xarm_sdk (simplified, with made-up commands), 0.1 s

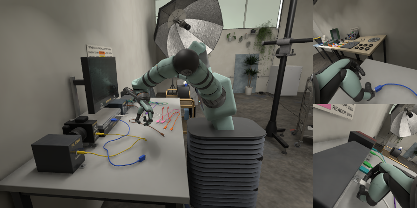R 650 -291 44, 34 -2 -94, -6 -100 0, 3, tips 14 26 91, 15 45 93, 6 38 52. L 441 409 142, 28 41 -87, 82 -57 0, 13, tips 14 -22 90, 14 -57 92, 5 -37 62. Base. Camera 306 1062 423, 10 -96 -27, -99 -10 -2
right.set_servo_cartesian([649.6, -291.3, 44.4, -179.8, -19.8, -3.5])
right.set_gripper_position(32)
right.move_thumb(13.9, 26.2, 91.2)
right.move_index(15.5, 45.3, 93.0)
right.move_middle(5.7, 38.2, 51.8)
left.set_servo_cartesian([440.9, 409.4, 141.8, -180.0, -29.9, 55.2])
left.set_gripper_position(132)
left.move_thumb(14.2, -21.6, 90.5)
left.move_index(14.2, -56.8, 91.6)
left.move_middle(5.3, -36.7, 62.2)
base.move(0.0, 0.0, 0.0)

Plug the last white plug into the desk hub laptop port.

right.set_servo_cartesian([649.3, -291.7, 44.6, -179.8, -19.8, -3.5])
right.set_gripper_position(0)
right.move_thumb(16.8, 39.9, 85.0)
right.move_index(18.7, 31.4, 83.9)
right.move_middle(5.6, 38.2, 51.7)
left.set_servo_cartesian([440.6, 409.2, 142.0, -180.0, -29.9, 55.3])
left.set_gripper_position(137)
left.move_thumb(14.3, -21.7, 90.5)
left.move_index(13.9, -56.5, 91.5)
left.move_middle(5.2, -36.9, 62.4)
